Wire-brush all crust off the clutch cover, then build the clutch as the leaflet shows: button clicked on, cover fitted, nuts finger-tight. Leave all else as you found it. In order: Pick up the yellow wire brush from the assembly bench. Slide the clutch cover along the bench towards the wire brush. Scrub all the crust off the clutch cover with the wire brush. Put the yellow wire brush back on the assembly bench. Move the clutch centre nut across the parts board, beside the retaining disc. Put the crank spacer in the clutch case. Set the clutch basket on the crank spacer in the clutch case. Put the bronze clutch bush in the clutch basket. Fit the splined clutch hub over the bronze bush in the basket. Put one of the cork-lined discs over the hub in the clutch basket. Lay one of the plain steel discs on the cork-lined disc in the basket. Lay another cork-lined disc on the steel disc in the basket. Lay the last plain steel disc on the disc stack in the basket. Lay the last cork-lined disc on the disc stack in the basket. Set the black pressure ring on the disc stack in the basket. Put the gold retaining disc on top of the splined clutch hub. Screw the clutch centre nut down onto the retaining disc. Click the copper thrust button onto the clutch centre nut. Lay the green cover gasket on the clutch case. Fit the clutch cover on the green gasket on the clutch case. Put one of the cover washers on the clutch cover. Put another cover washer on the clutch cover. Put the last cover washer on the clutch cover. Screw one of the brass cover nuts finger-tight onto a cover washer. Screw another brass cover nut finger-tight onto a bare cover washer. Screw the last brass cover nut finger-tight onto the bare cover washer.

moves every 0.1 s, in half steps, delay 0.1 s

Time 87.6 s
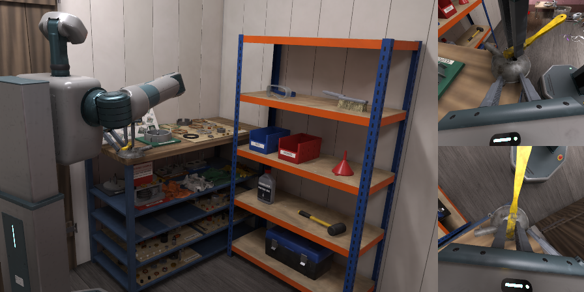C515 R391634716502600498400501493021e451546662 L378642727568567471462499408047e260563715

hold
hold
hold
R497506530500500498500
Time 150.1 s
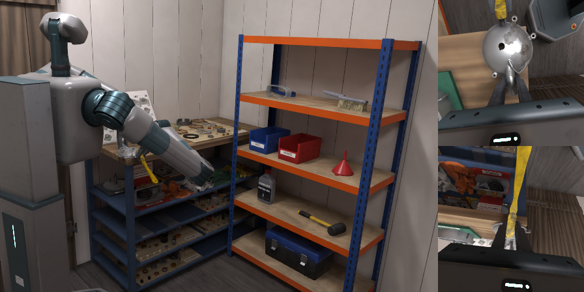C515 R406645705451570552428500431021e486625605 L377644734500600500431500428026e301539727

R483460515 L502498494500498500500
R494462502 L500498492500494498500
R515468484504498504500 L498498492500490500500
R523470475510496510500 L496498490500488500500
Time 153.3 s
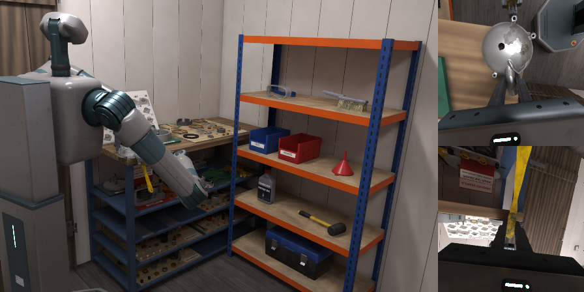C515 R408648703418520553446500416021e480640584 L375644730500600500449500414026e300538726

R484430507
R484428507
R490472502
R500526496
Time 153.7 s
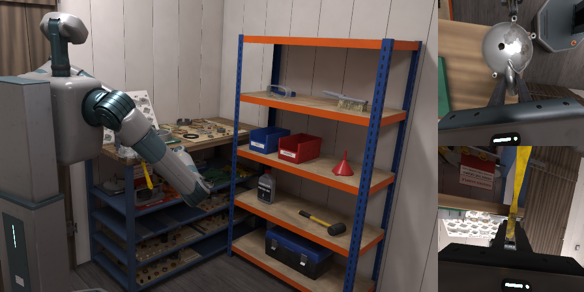C515 R407641704418521553446500416021e483637586 L375644730499600500449500414026e300538726

R508564490
R508570490
R500526496
R492472502
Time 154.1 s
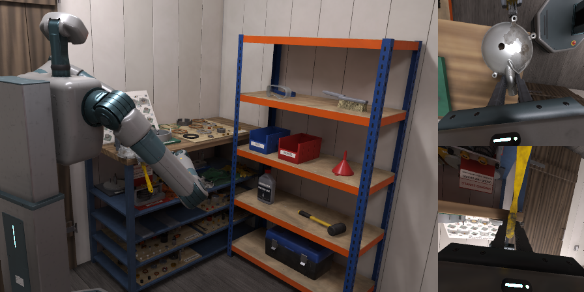C515 R408648703418520553446500416021e480640584 L375644730500600500449500414026e300538726

R484430507
R484426507
R490472502
R500522496
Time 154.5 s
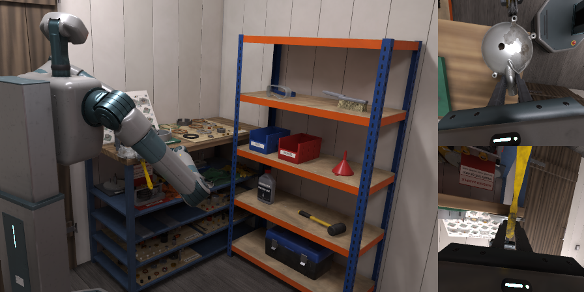C515 R407641704418521553446500416021e483637586 L375644730499600500449500414026e300538726

R502536494
R500522496
hold
hold
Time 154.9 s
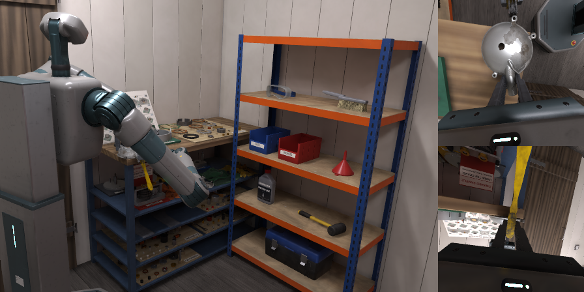C515 R407644704418520553446500416021e482638585 L375644730499600500449500414026e300538726

R496502498
R496506498
R502530494
R504548492
R500518496
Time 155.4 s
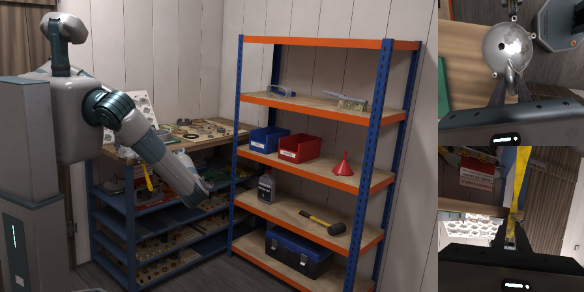C515 R408646703418521553446500416021e481639585 L375644730499600500449500414026e300538726

R494474500
R500456498 L502498494500494498500
R512468488 L500498490500490498500
R523482483496502496500 L496498488500484500500
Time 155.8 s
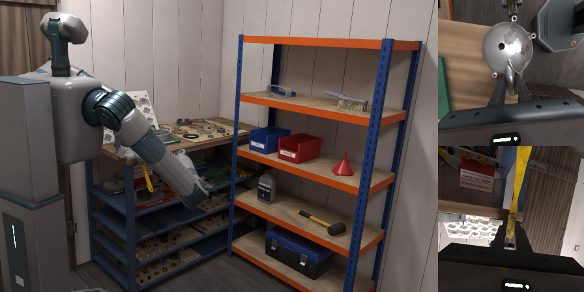C515 R408645703418521553446500416021e482638584 L375644730500600500450500413026e300538726

R523486485492504490500 L494498486500480500500
R510486492485506481500 L493498484500476500500
R498488502479510473500 L493498484500476500500e490514502
R490486508475512469500 L493498484500476500500e488520502
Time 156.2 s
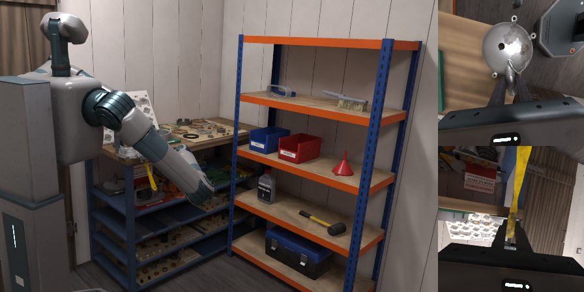C515 R411643701420528554444499417021e488634583 L374644728500600500461500408026e299537726

R488486510475514469500 L495498484500476500500e490518502
R488486510475514469500 L495498482500474500500e492514502
R490484510475514469500 L497498480498474500500e496508502
R490486510475514469500 L497498482498476498500e498502500
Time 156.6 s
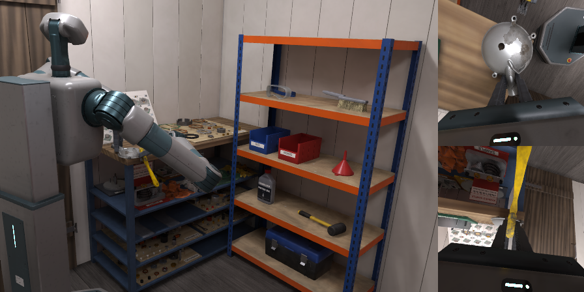C515 R409641703433551553437498422021e493624593 L373644725500600500476500403026e297540726

R492490510477514471500 L497498482500476498500
R488500512485510479500 L499498484500480500500
R483512515490506488500 L498498486500486500500
R481520515 L500498492500492500500
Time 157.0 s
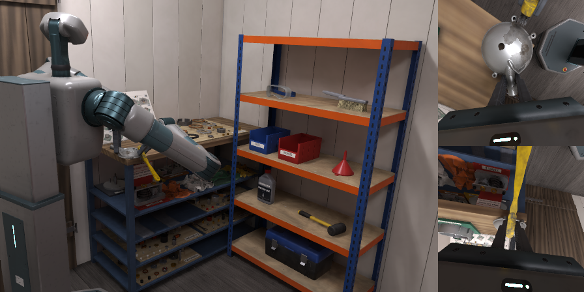C515 R407639705447569550431500428021e492618606 L373644723500600500491500400026e296540726

R481514515
R475488521
R467468527
R484488511
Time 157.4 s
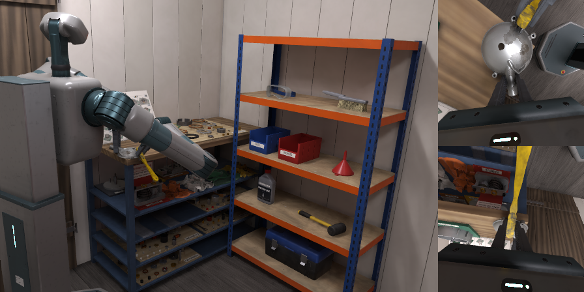C515 R404641708450571549430500429021e489618611 L372644722500600500495500400026e296540726

R510526486
R533558463
R537564459500500500500
R513528484
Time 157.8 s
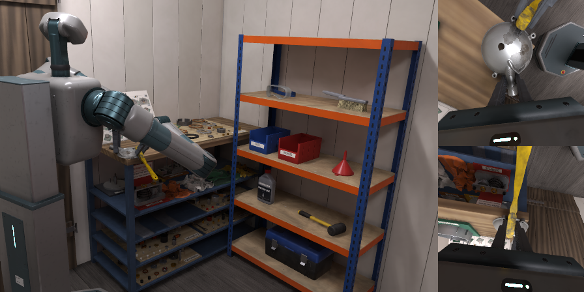C515 R405642708449570550430500429021e489619609 L372644722500600500495500400026e296540726

R482484513
R459450537
R455446541 L504498494498500498500
R479482515
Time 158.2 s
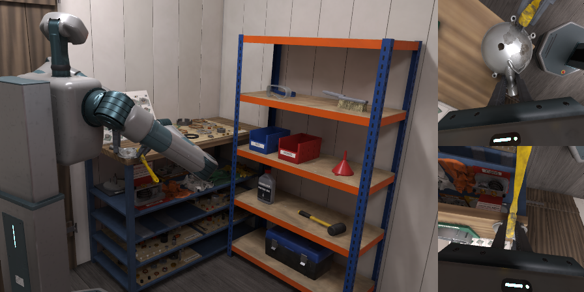C515 R405642708450571550430500429021e489619610 L372644722499600501495500400026e296540726

R511524484 L504498492498498498500
R533556463
R537562457 L504498492500498500500
R513526484 L504498492500498500500
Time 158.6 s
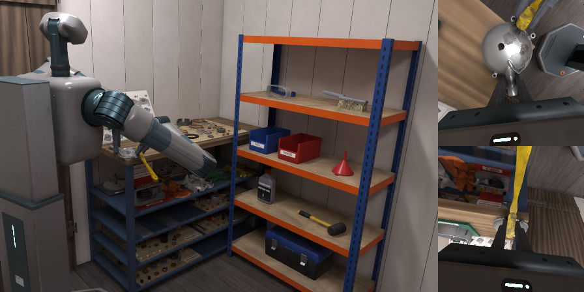C515 R405642708450570550430500429021e489619609 L372644722500600500497500400026e296540726

R481482515
R459448539
R455446541 L504498494498500498500
R480482513
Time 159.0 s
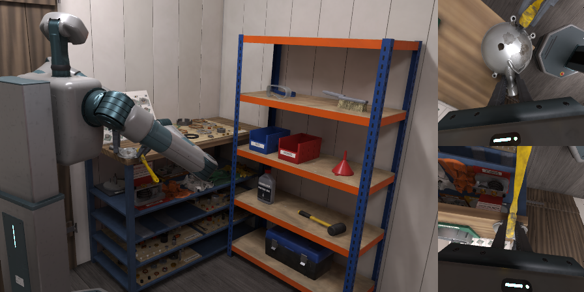C515 R405642708450571550430500429021e489619610 L372644721500600500499500400026e296540726

R511526484 L504498492498498500500
R533556461
R537562457 L504498492500498500500
R513526484
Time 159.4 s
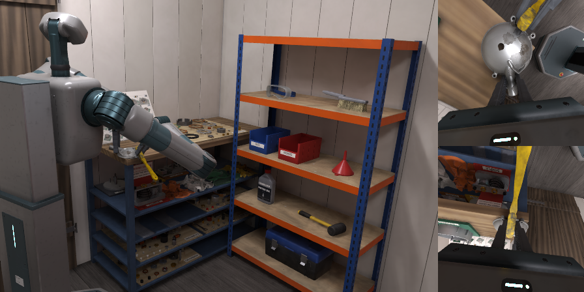C515 R405642708450570550430500429021e489619609 L372644721500600500500500400026e296540726

R481482515 L504498494500498498500
R457448537e478472567
R455446541
R479482515
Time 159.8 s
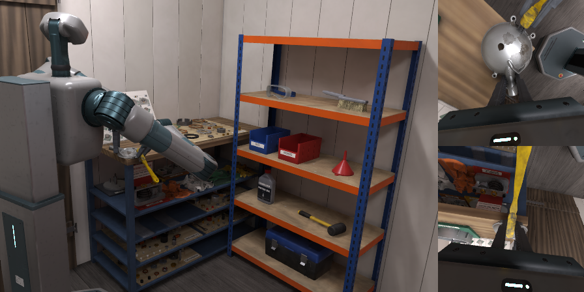C515 R405642708450571550430500429021e489619610 L372644721500600500502500400026e296540726

R511526484
R533556461
R537562457
R513526484
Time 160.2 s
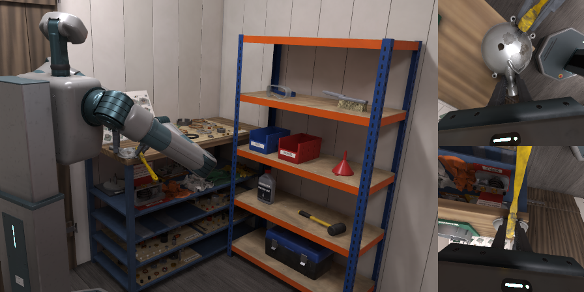C515 R405643708450570550430500429021e489619609 L372644721500600500503500400026e296540726

R486482512
R481462515 L502498492498498500500
R494464502 L502498488498490500500
R510470486 L503498482500480500500
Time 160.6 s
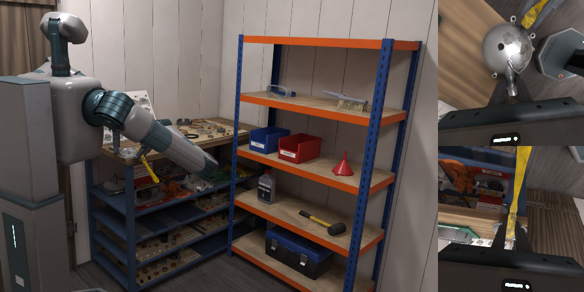C515 R406643707450571550430500429021e489619609 L373644721500600500503500400026e296540726

R517470483502498500500 L503498476500472500500
R514480486500496500500 L505498474500468500500
R508490494500494500500 L505498476500466500500
R504496500 L507498478500466500500
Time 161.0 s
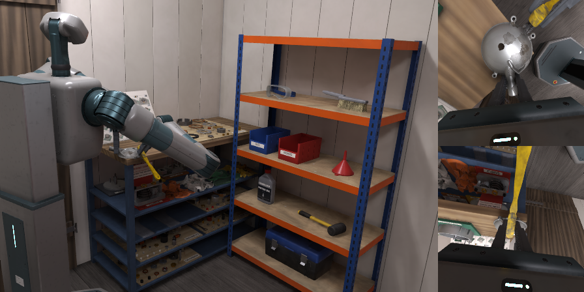C515 R408639705449571549431500428021e492616608 L373644717500600500519500402026e297540726

R502498502500496500500 L507498480500468500500
L505498484500478500500
hold
hold
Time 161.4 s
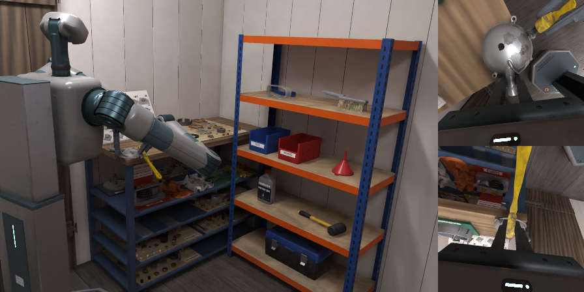C515 R408638705448571548432500426021e492615608 L374644714500600500537500407026e299540726

hold
R500498498500498500500 L502498490500488500500
R502498500500496500500 L507498484500476500500e516494501
R502498500500494500500 L511498478500468498500
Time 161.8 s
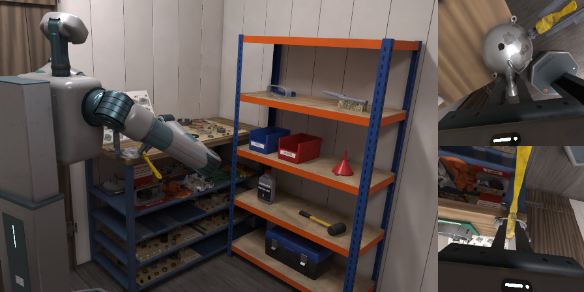C515 R408638705448571547433500426021e492615609 L374644713500600500540500408026e299540726

R504496500500494500500 L513498478500466498500
R504496500502494500500 L513498478500466500500
R502498500 L513498480500466500500
R502500502500496500500 L513498480500466500500
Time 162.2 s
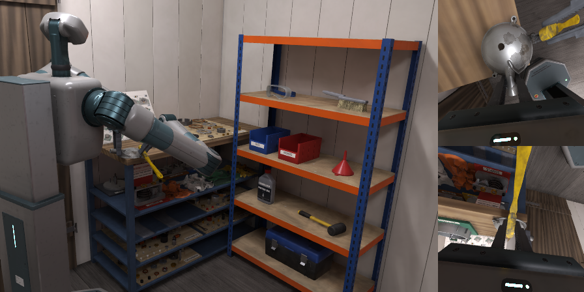C515 R409638706446571546435500424021e493615609 L377644710500600500559500419026e302539727

R500502502500496500500 L515498482500468498500
R492508508500496500500 L513498484500474498500
R484518511 L510498488500480500500
R482522513 L506498492500488500500
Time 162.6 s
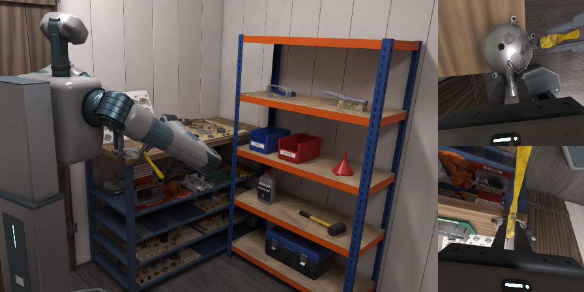C515 R409639707445571544437500422021e492614610 L379644707500600500574500433026e305540727

R482516511
R473488519
R465470525
R482488511
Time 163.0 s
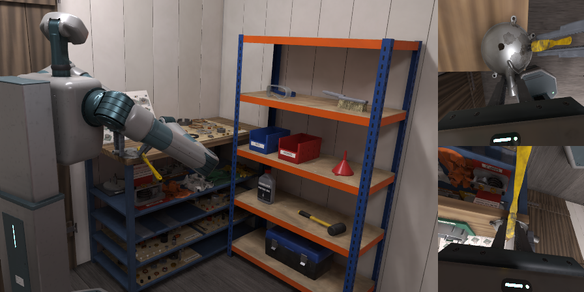C515 R406641710445571544438500422021e490616612 L379644707500600500578500438026e306540727

R512528486
R537556465
R541562461
R512526486
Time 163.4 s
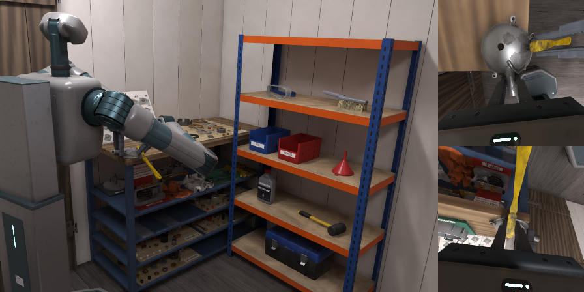C515 R406643709445570545438500422021e490617611 L379644707500600500578500438026e306540727

R480480513
R455448535
R451444536
R478482513
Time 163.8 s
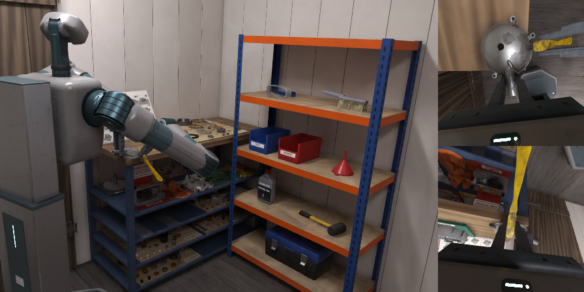C515 R406642709445571544438500422021e490616612 L379644707499600500578500438026e306540727

R513526484
R537556465
R541562461
R512524486
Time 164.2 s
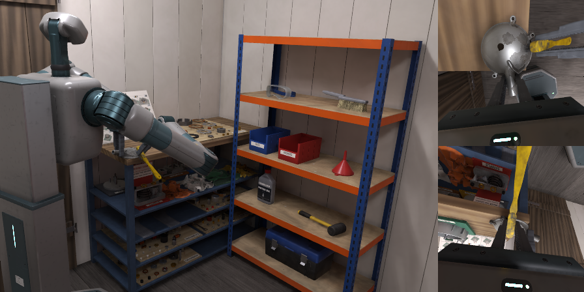C515 R406643709445570545438500422021e490617611 L379644707499600500578500438026e306540727

R480480513
R455448535
R451446534
R478482511 L502498496500504498500
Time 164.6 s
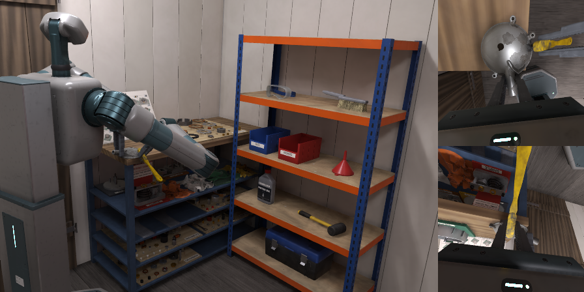C515 R406642709445571544438500422021e490616612 L379644707499600500578501438026e306540727

R513524484
R537556465 L506498494500502498500
R541560463 L506498492500500498500
R514524486 L508498492500498498500
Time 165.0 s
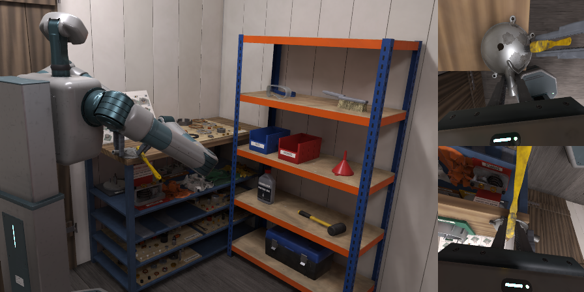C515 R406643709445570545438500422021e490617611 L379644707499600500579500438026e306540727

R482480513498498498500 L506498494500498498500
R455448535 L506498494498498498500
R451446536 L506498494498498498500
R478482511 L506498494500498498500
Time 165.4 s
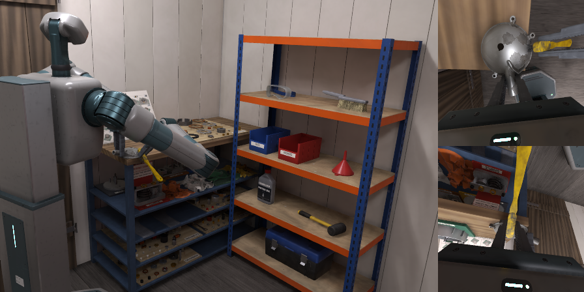C515 R406642710444571544438500421021e490616612 L380644706500600500581500441026e306540727

R513524484 L508498492500498498500
R539556465 L508498492500498498500
R543560463500498502500 L508498492500496500500
R514524486 L508498494498496500500
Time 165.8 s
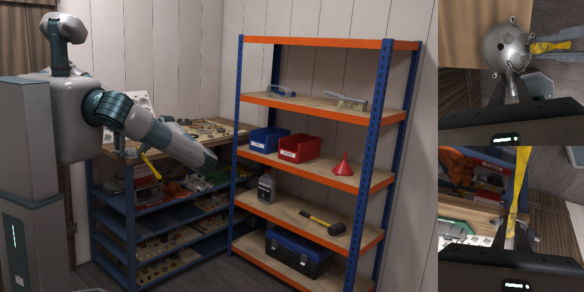C515 R406643709444570544438501421021e490617611 L380644706500600501583500444026e307540727

R480480513 L506498494
R453448532498498498500 L506498496498496498500
R451446534
R480482511 L506498494500498498500e508496500
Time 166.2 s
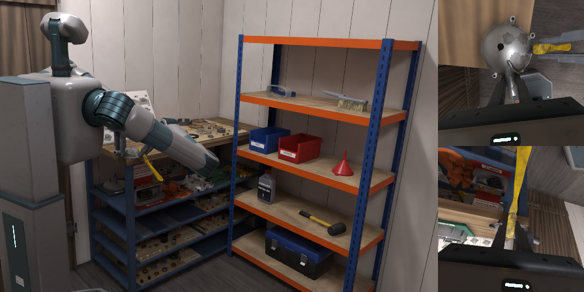C515 R406642710444570543439500421021e490616612 L381644705499600500585501447026e308541727

R514524486 L506498492500498498500
R539556467 L508498492500496498500
R543560463 L508498492498496498500
R514524486 L508498494498496500500
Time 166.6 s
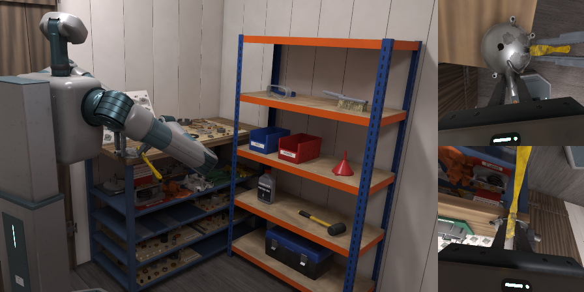C515 R407643710444570543439500420021e490616611 L382644705500600501587501450026e309540727

R480480513500498498500 L506498494498498500500
R453448532 L506498496500498498500
R451446534 L506498496500498498500
R478482513 L506498494498496498500
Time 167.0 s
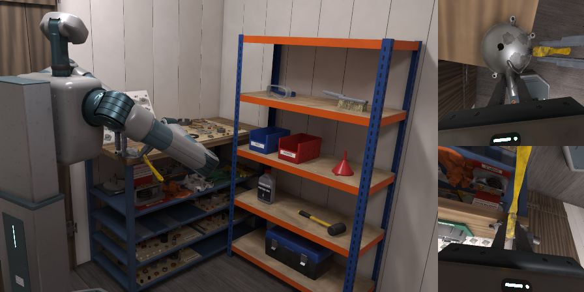C515 R407642710444571543440500420021e490616612 L382644705499600501589501454026e310540727

R512524486
R539556467500500502500 L506498494500498498500
R543560465 L506498494
R514524486
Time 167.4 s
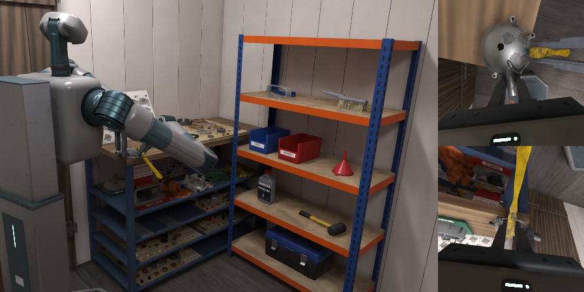C515 R407643710443571543440501420021e490616612 L383644705500600500590501456026e310540727

R482484509 L504498496
R471472517
R480482511 L502498496498504498500
hold
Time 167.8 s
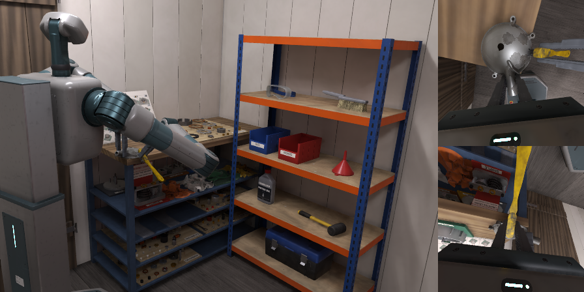C515 R407643709443571542440500420021e490616611 L383644705500600501590501457026e310540727

hold
hold
R478478513
R465462523
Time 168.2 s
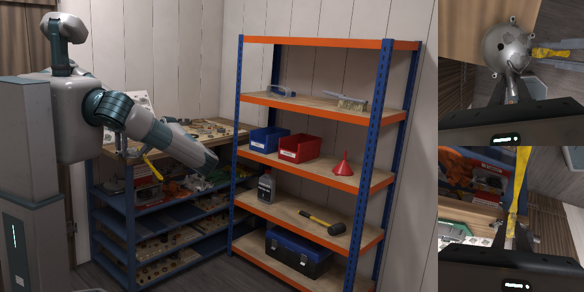C515 R407643710443571542440500420021e490616612 L383644705500600500590500457026e310540727

R482484511
R512524486
R539556467
R541560463
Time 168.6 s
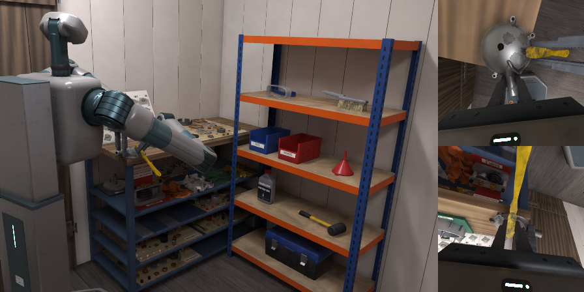C515 R405640711444571542440500420021e489614615 L383644705500600500590500457026e310540727

R513524484
R478480511
R453448532
R451446534
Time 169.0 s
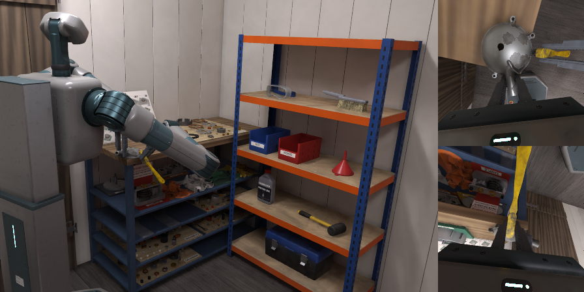C515 R409645708443570542440500420021e491617610 L383644705499600501590501457026e310540727

R480482513
R512524486
R539556467
R541560463
